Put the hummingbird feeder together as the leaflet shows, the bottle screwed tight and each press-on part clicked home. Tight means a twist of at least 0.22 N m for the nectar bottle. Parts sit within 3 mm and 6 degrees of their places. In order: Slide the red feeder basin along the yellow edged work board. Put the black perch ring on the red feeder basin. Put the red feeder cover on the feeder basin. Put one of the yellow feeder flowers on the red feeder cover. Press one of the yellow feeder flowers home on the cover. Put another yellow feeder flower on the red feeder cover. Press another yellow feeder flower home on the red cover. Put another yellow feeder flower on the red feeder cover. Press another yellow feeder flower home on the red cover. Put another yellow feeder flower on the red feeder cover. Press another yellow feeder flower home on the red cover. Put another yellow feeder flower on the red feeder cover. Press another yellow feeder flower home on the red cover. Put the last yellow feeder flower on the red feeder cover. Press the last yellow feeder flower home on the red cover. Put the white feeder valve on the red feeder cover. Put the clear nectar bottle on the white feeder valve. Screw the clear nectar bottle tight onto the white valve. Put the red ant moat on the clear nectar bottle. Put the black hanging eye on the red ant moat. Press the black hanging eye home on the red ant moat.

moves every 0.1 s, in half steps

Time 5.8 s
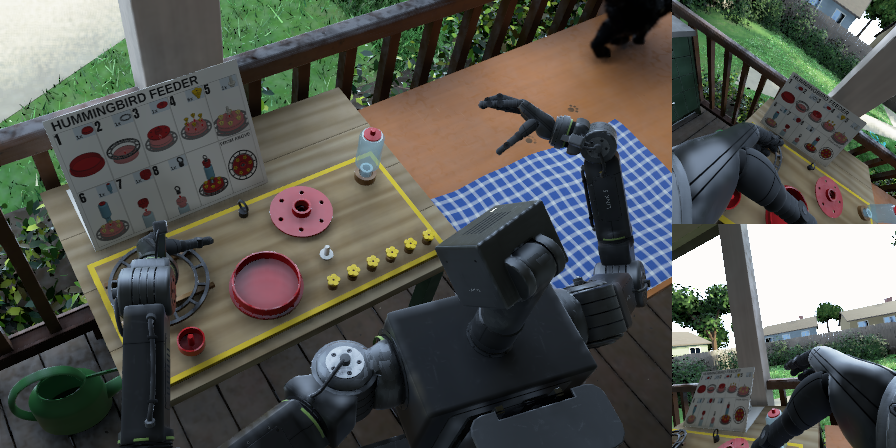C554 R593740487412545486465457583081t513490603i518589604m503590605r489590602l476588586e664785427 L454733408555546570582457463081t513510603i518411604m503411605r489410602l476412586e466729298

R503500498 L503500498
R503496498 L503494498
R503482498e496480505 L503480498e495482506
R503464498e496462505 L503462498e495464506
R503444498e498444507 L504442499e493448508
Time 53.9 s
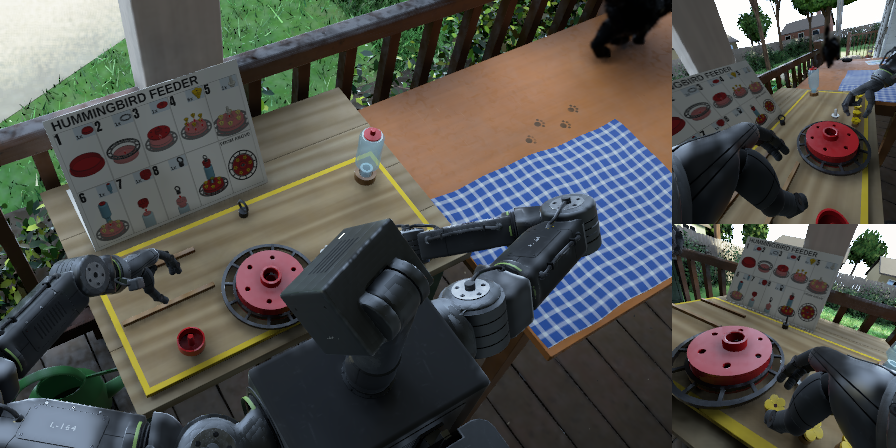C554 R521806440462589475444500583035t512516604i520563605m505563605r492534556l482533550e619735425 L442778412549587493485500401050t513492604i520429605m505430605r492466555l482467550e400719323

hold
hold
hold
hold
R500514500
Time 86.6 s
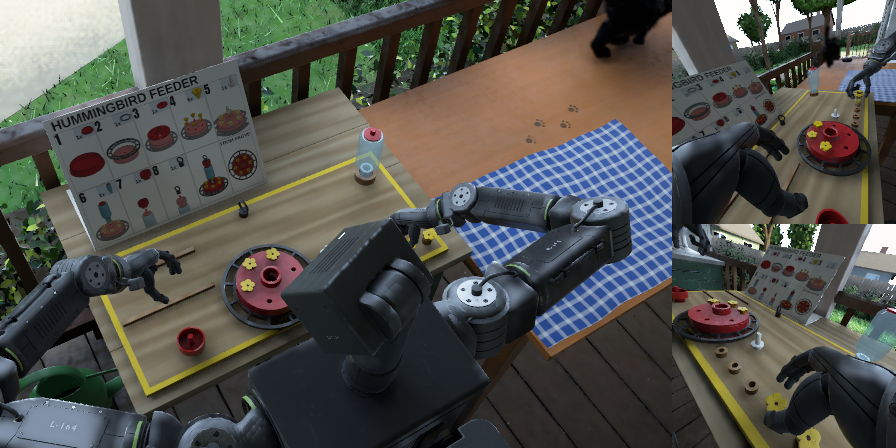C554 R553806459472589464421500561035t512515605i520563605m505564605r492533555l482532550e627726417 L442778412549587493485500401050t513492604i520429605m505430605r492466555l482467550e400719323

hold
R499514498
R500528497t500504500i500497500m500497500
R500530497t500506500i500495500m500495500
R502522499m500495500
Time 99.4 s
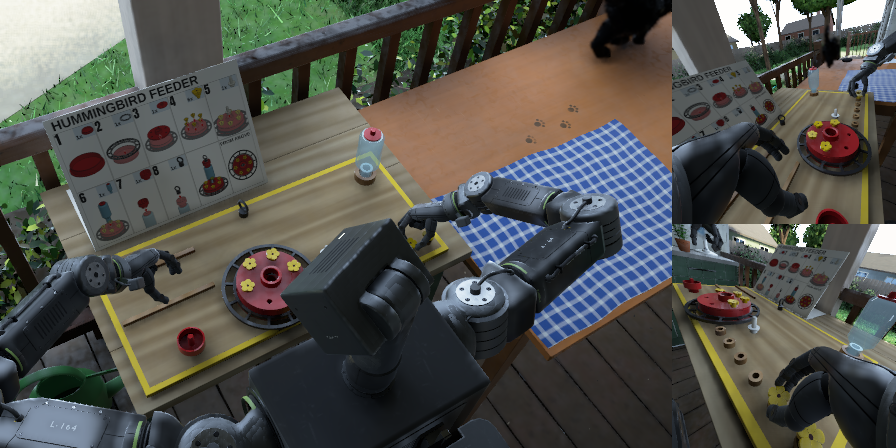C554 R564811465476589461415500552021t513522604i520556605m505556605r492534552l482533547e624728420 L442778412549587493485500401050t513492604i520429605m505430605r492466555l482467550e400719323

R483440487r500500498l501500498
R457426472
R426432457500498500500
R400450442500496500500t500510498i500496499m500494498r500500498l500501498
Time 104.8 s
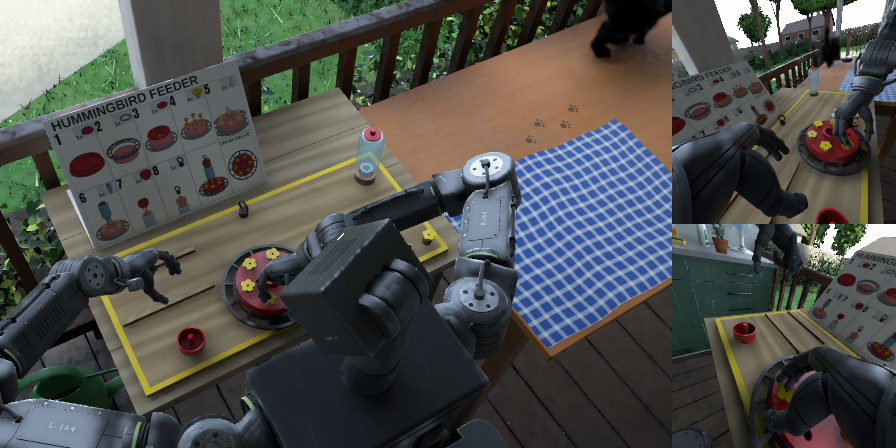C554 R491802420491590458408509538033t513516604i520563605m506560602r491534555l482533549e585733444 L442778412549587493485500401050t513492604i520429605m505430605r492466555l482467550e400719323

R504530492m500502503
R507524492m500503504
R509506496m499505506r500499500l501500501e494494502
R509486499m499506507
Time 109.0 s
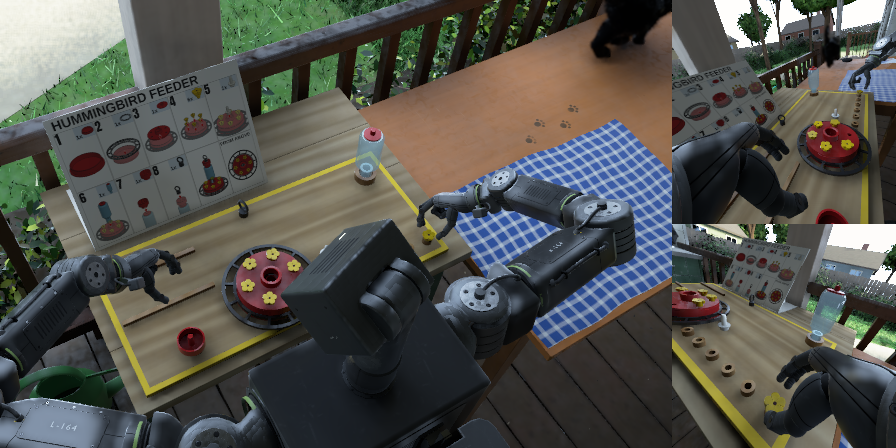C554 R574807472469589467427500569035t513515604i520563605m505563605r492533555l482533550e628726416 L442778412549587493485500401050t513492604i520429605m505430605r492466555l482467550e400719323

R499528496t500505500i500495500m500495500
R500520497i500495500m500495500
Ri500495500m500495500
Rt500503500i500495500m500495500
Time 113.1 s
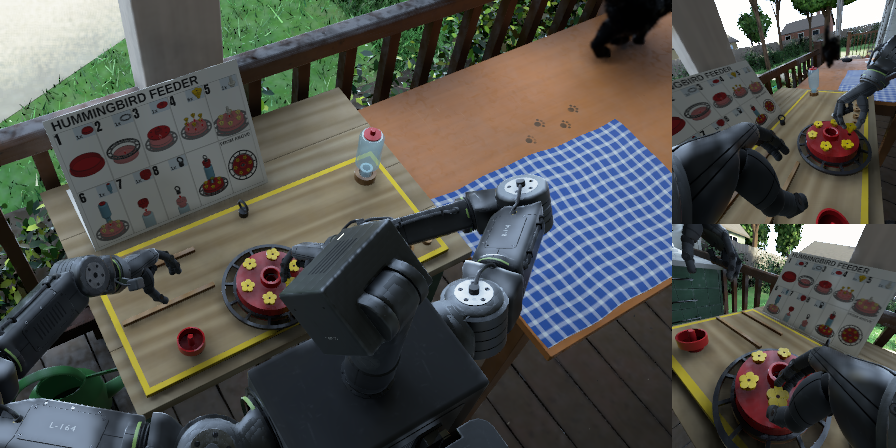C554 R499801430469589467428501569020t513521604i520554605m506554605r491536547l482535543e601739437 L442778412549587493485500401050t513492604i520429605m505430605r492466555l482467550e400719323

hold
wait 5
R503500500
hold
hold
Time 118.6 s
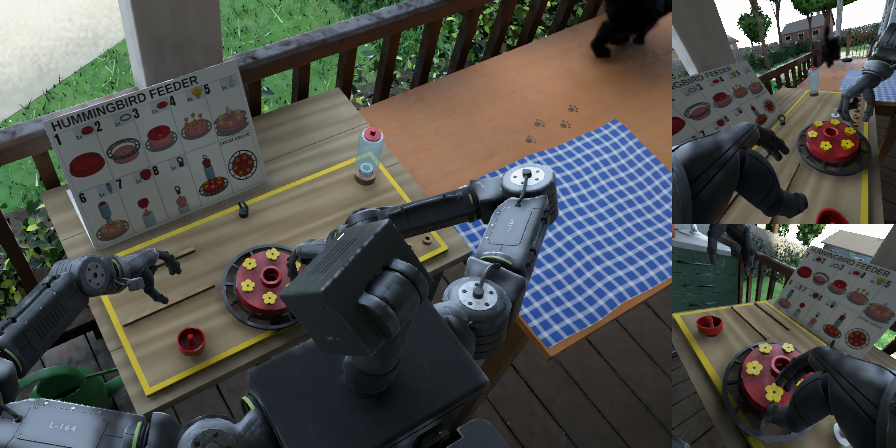C554 R505797430485593467419508558017t513526603i520555604m505557604r492534554l482533549e602732438 L442778412549587493485500401050t513492604i520429605m505430605r492466555l482467550e400719323

R537486582532456494500t501512497i499493499m500493499r500500499l500500499
R540486592538450494500t499493502i500503501m500501501r500500501l500500501
R544486597541446492500m500501501
R544488597541446492500
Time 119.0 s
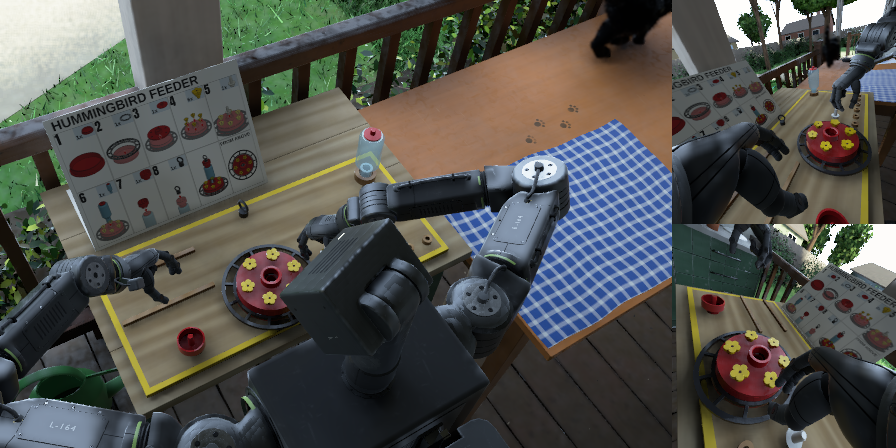C554 R511795444495598483407501536021t513523604i520556605m505557605r492534555l482533550e605726437 L442778412549587493485500401050t513492604i520429605m505430605r492466555l482467550e400719323

R541504586537450493500
R534522574531458495500
R525540551522470496500
R517548530515482497500
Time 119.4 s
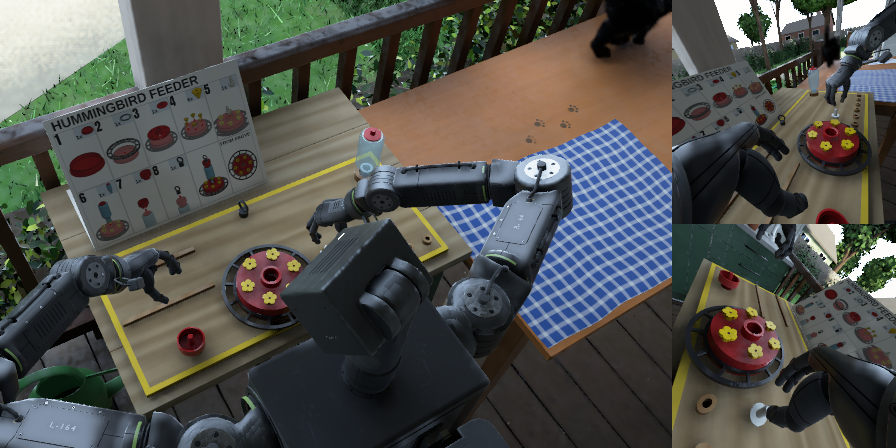C554 R516799456500600497401500516024t512521604i520557605m505558605r492534555l482533550e605725436 L442778412549587493485500401050t513492604i520429605m505430605r492466555l482467550e400719323

R507536512
R504522505504496499500
R502508499
R502502499
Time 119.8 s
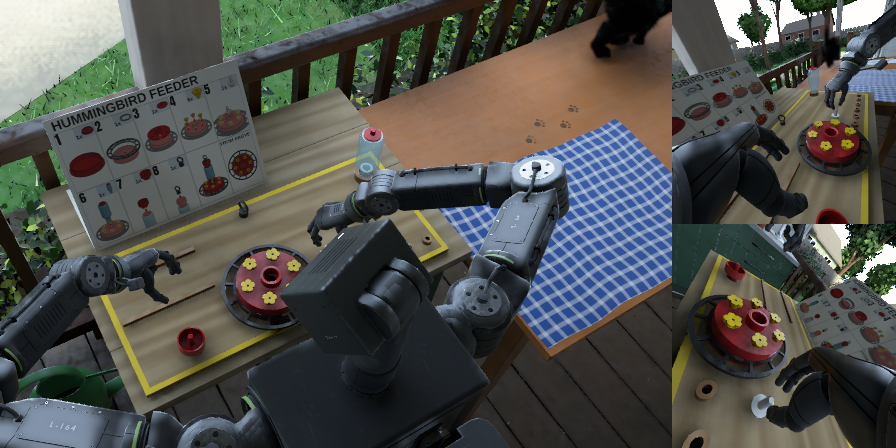C554 R517802457500600500401500513024t512521604i520557605m505558605r492534555l482533550e604726437 L442778412549587493485500401050t513492604i520429605m505430605r492466555l482467550e400719323

hold
hold
R500508497
R500518497
R500524497
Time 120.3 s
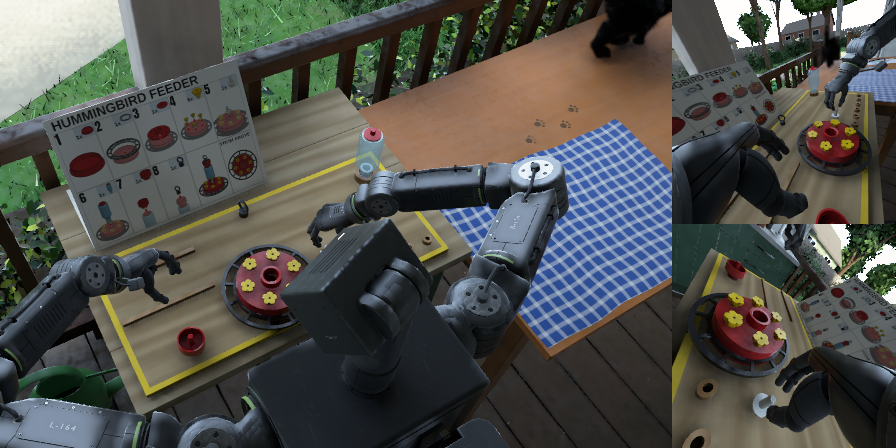C554 R517804457500600500401500513024t512521604i520557605m505558605r492534555l482533550e604727437 L442778412549587493485500401050t513492604i520429605m505430605r492466555l482467550e400719323

R500526497t500504500i500497500m500497500
R500520497t500506500i500495500m500495500
R502514499i500495500m500495500
R502508499t500505500i500495500m500495500
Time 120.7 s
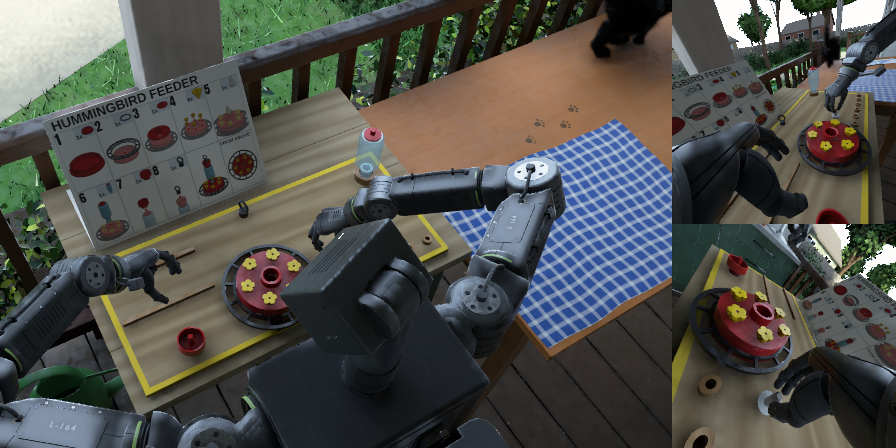C554 R517807457500600500401500513014t513526605i520553605m505553605r492534555l482533550e603728438 L442778412549587493485500401050t513492604i520429605m505430605r492466555l482467550e400719323

Rt500504500i500495500m500495500
Rt500504500i500494500m500495500
Rt500505500i500494500m500495500
Rt500500499i500498500m500495500
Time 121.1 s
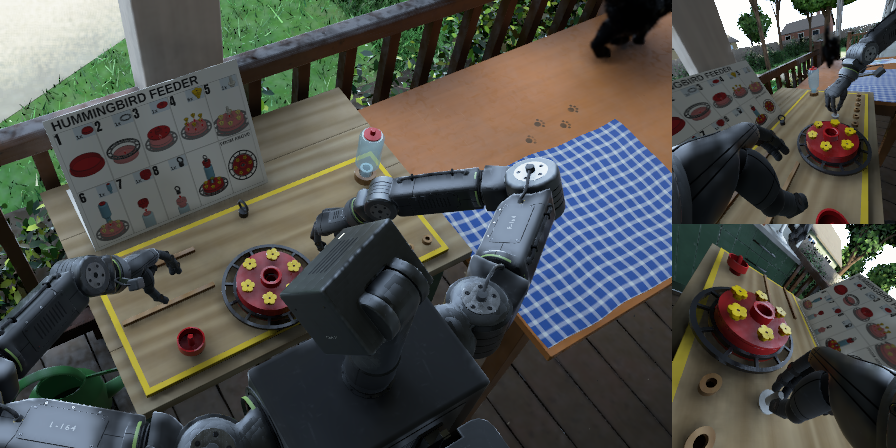C554 R517808457500600500401500513006t512529605i520548606m505548606r492534555l482533550e603728438 L442778412549587493485500401050t513492604i520429605m505430605r492466555l482467550e400719323

hold
Rt501507498i499496498m500498498
Rt501512497i499494498m500498498r500500498l501500498
Rt501511497i499495498
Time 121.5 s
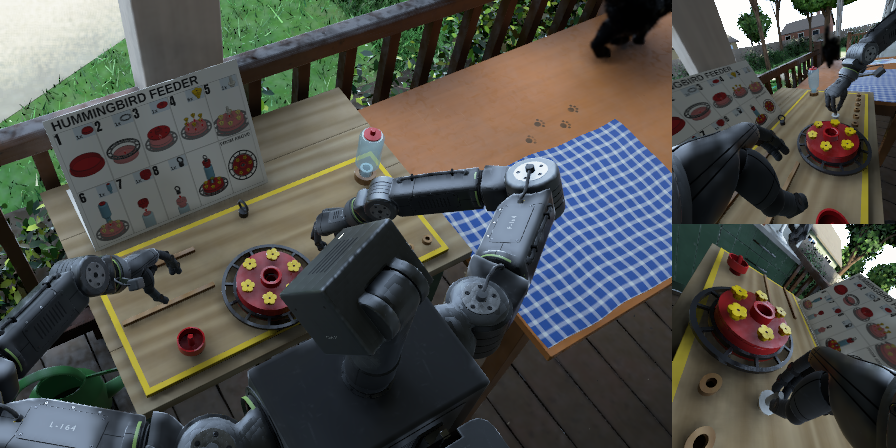C554 R517808457500600500401500513005t513529604i520547606m505547605r492534555l482533550e603728438 L442778412549587493485500401050t513492604i520429605m505430605r492466555l482467550e400719323

Rt501509498r500500497
Rm500496498l501500498
Rr500500498
R499486496t501509497r500500498l500500498
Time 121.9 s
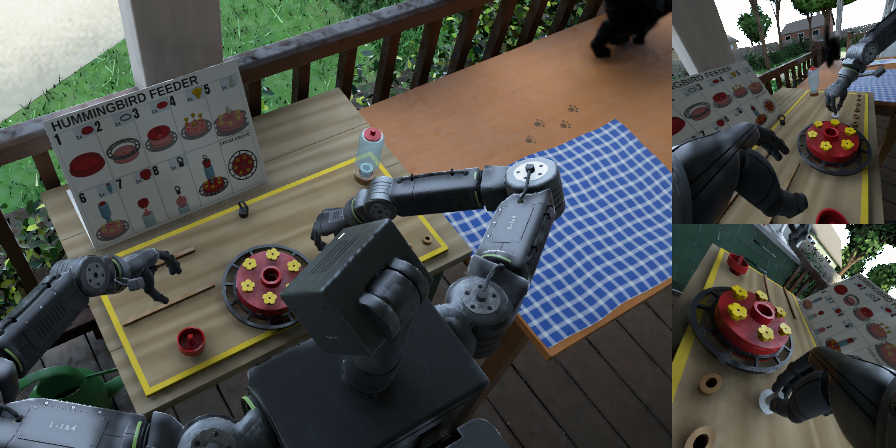C554 R517808457500600500401500513005t513530605i520547605m506547605r492534552l483533547e603728438 L442778412549587493485500401050t513492604i520429605m505430605r492466555l482467550e400719323

R496466495r500500498l500500498e504484499
R485444486r500500498e501474502
R466426473i499494498m499496498r500500498l500501498
R443422455t501510497r500501498
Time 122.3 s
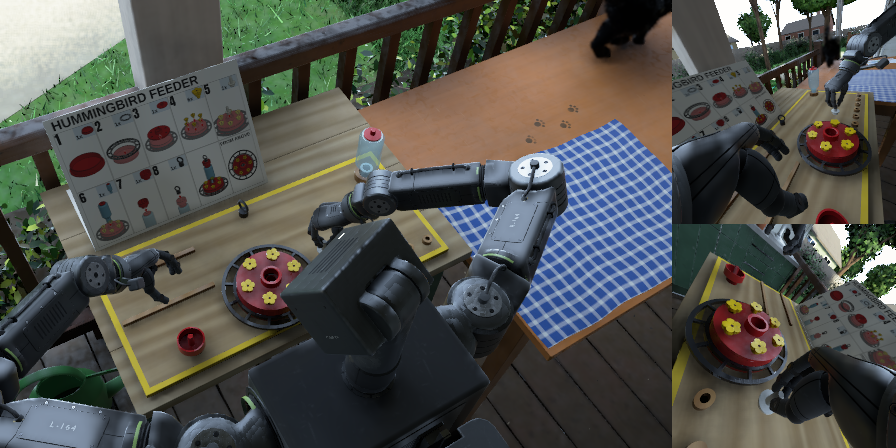C554 R514800455500600500401500513004t513530604i520547606m505547605r492534549l482533545e603725438 L442778412549587493485500401050t513492604i520429605m505430605r492466555l482467550e400719323

R421428439
R406438430t501511496r500501499l500501499
R397442424i498494498m500495498r500501499
R400456424l500501499
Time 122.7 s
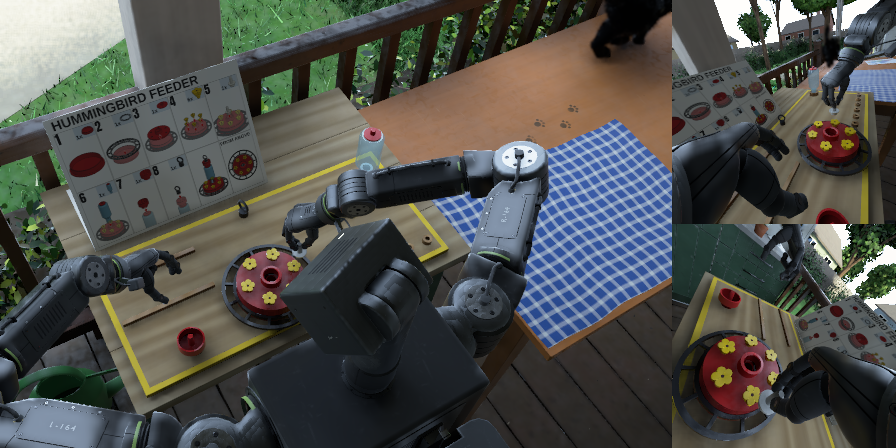C554 R500790445501600500401501513004t513531604i520547606m505547605r492535548l482534544e595723442 L442778412549587493485500401050t513492604i520429605m505430605r492466555l482467550e400719323

R408476429t501510497i498493498e410496529
R426502443
R452526461r499501499
R473534477
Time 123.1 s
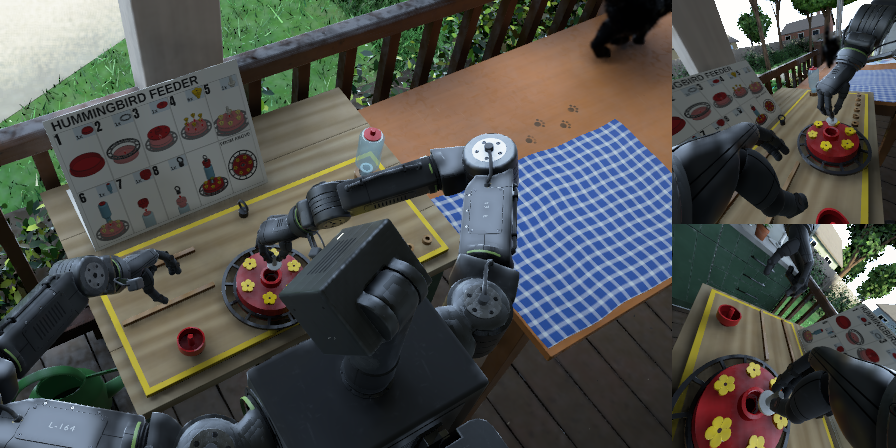C554 R488790437501600500401501513004t513530604i520547606m505547605r491536547l482535543e583723445 L442778412549587493485500401050t513492604i520429605m505430605r492466555l482467550e400719323

hold
R498514494
hold
hold
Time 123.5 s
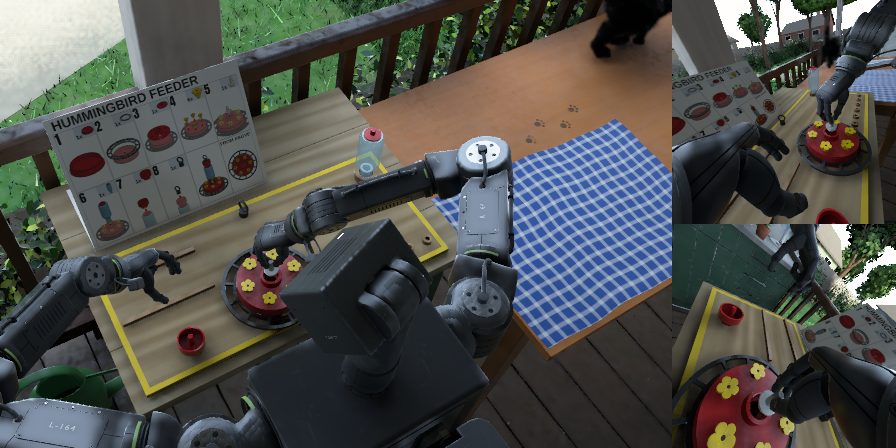C554 R488793436500600500401500513004t513530604i520547606m505547605r491536547l482535543e581725446 L442778412549587493485500401050t513492604i520429605m505430605r492466555l482467550e400719323

hold
hold
R504502499496500505500
R504506499494500509500
R506510501494500509500
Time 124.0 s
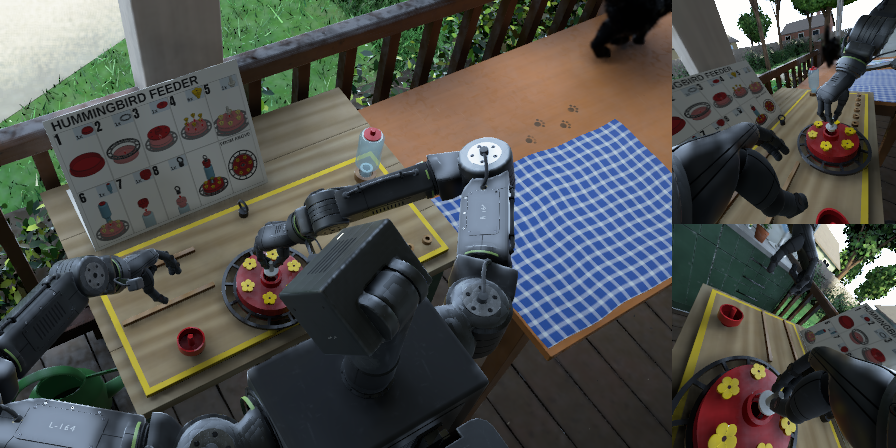C554 R488793436498600498401498513004t513530604i520547606m505547605r491536547l482535543e582726445 L442778412549587493485500401050t513492604i520429605m505430605r492466555l482467550e400719323

R503514500
R502516499
R502520499498500501500
R502522499
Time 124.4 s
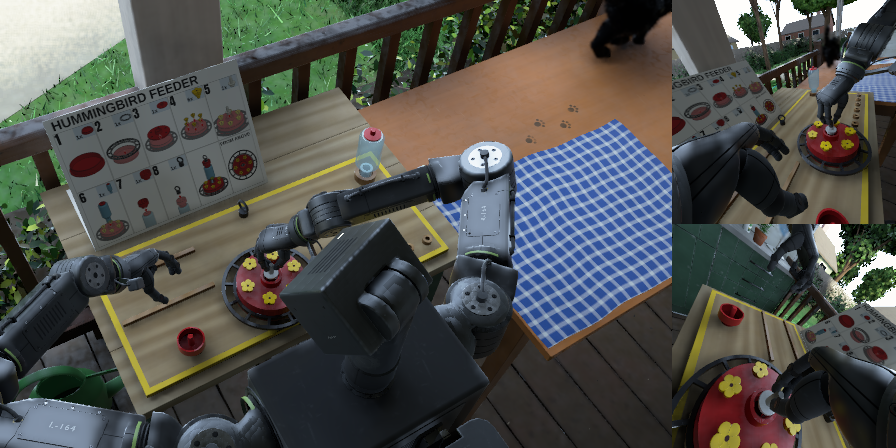C554 R488796436496600497401496513004t513530604i520547606m505547605r491536547l482535543e583728445 L442778412549587493485500401050t513492604i520429605m505430605r492466555l482467550e400719323

R502526499
R503528498
R502528496
R502520499
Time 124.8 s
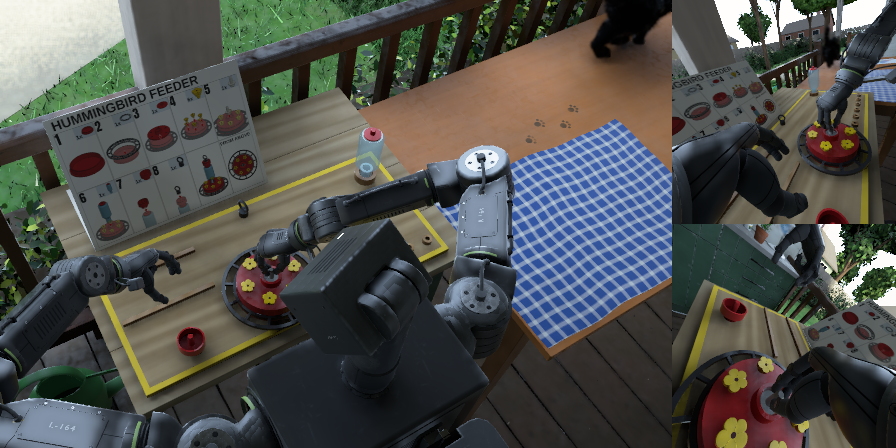C554 R488800436496600496401496513004t513530604i520547606m505547605r491536547l482535543e582730445 L442778412549587493485500401050t513492604i520429605m505430605r492466555l482467550e400719323

hold
R502504499
hold
hold
R502502499t500508498i499495498m500497499
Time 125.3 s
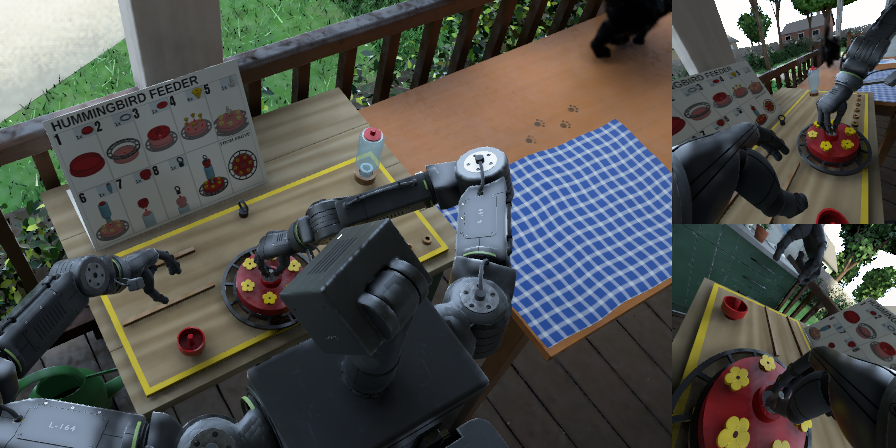C554 R488802436496600496401496513004t513530604i520547606m505547605r491536547l482535543e582731445 L442778412549587493485500401050t513492604i520429605m505430605r492466555l482467550e400719323

Rt500503499i500498499m500499499
R502502499t500499500i500501500m500501500
Rt500499500i500502500m500501500
Rt500498500i499502500m500502500
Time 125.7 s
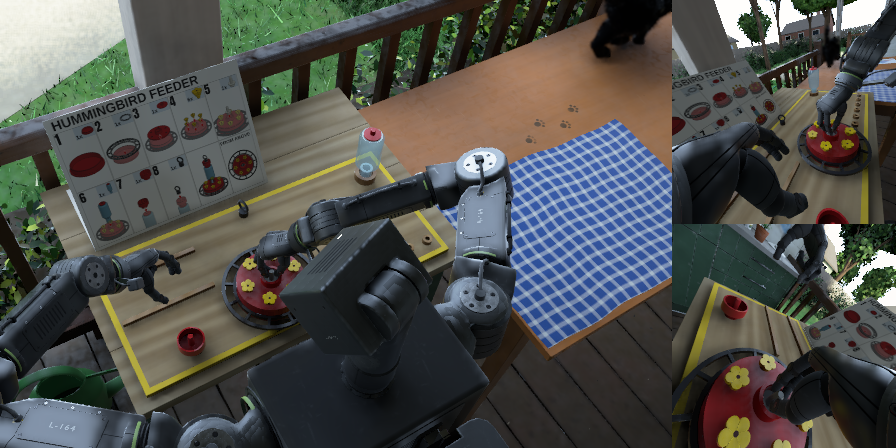C554 R488802436496600496401496513007t512528605i520548606m505548605r491536547l482535543e582732445 L442778412549587493485500401050t513492604i520429605m505430605r492466555l482467550e400719323

Rt500498500i499502500m500503500
R500490497t500494500i500507500m500506500r500499501l500500501
R500480497t500494500i500508500m500508500r500500503l500499503
R500474497m500506500r500499503
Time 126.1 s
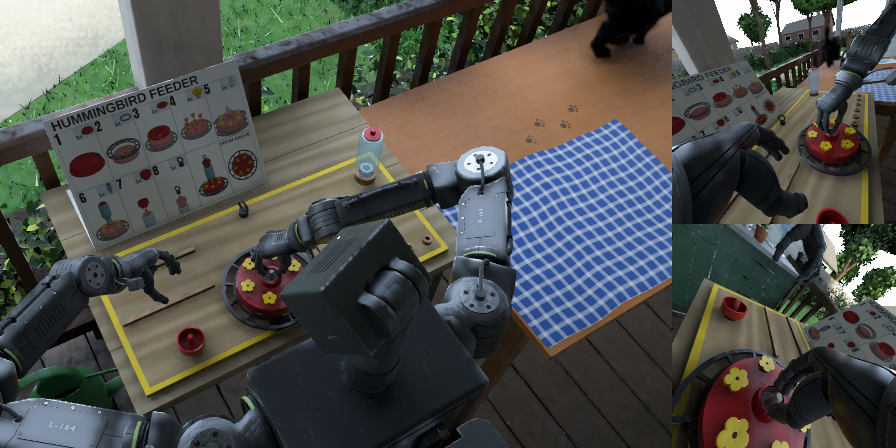C554 R488800436496600496401496513020t512523605i520555606m505555605r491535549l481534545e582731445 L442778412549587493485500401050t513492604i520429605m505430605r492466555l482467550e400719323

R502472499r500499506l501498504
R502480499l500500503
hold
Ri500499500r500500502l500500501
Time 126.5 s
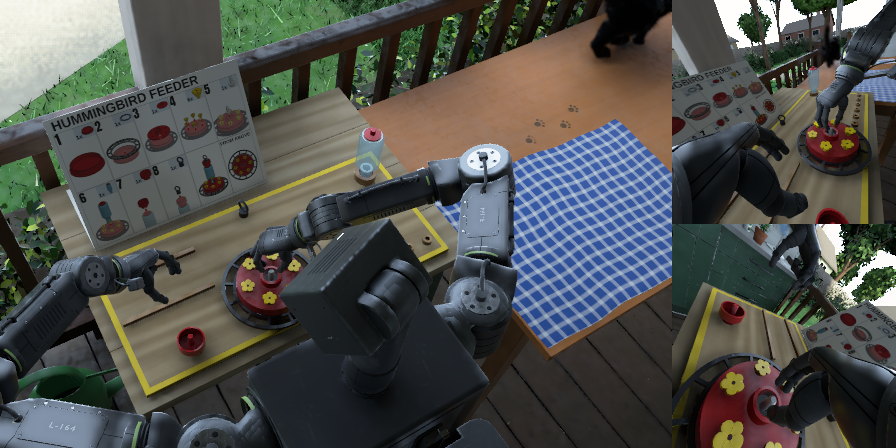C554 R488798436496600496401496513023t512522605i520557606m505557605r491534554l481534548e583729445 L442778412549587493485500401050t513492604i520429605m505430605r492466555l482467550e400719323

Rl501500501
hold
Rr500500501
R504496502t501498500i500502500m500502500l500500501
R516490518500504500500t501493500i500508500m500508500
R530480540500506500500t500487500i500513500m500513500l500499501
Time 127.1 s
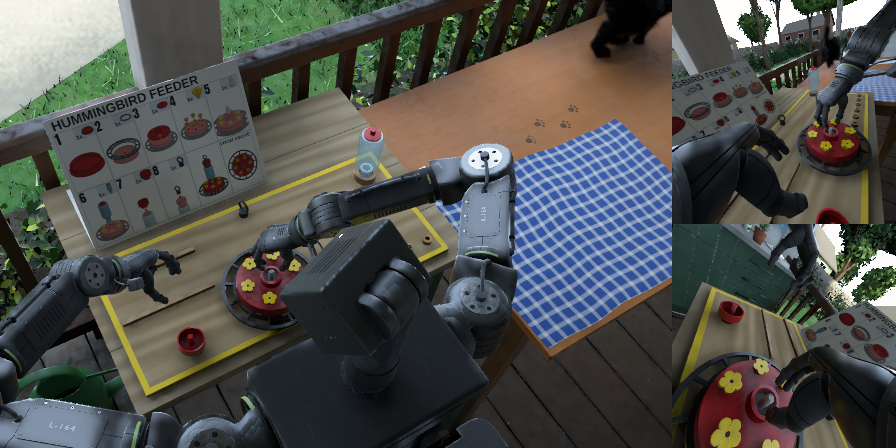C554 R489797438496600497401496514030t513518605i520561606m505561605r491534555l482534550e583729445 L442778412550587493485500401050t513492604i520429605m505430605r492466555l482467550e400719323

R547470567502512499500t500484500i500517500m500517500e543468491
R562460591502514499500t500482500i500518499m500518500e552460487
R572452608502516499500t500486500i500513499e560458483
R578448617500518497500
